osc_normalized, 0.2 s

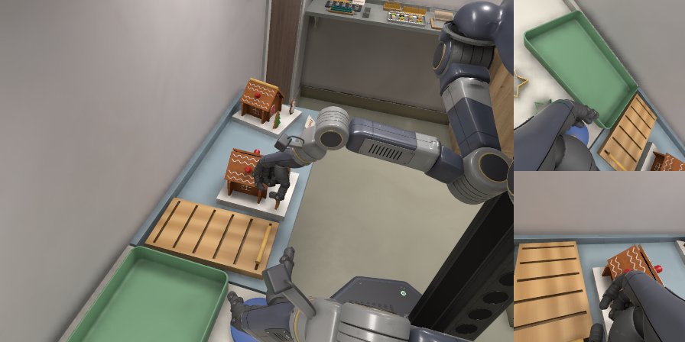R 497 24 115, 14 35 -93, 70 -70 -17, 11, tips 17 28 106, 18 64 107, 6 43 73, -10 40 65, -21 39 59. L 490 315 225, 13 -92 -37, -66 -36 66, 96, tips 15 12 123, 21 -106 124, 4 -106 125, -13 -107 122, -28 -104 102. Base. Camera 492 633 722, 4 -75 -66, -99 -10 5

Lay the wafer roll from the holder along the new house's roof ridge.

[-0.010, 0.115, -0.091, -0.068, -0.034, 0.197, 0.74, 0.000, -0.016, 0.012, -0.005, 0.029, 0.017, 0.000, -0.002, 0.009, 0.000, 0.000, 0.014, -0.001, 0.000, 0.012, 0.000, 0.000, 0.000, 0.000, 0.000, 0.000, -1.00, 0.000, 0.000, 0.000, 0.000, 0.000, 0.000, 0.000, 0.000, 0.000, 0.000, 0.000, 0.000, 0.000, 0.000, 0.000, 0.000, 0.000, 0.000]
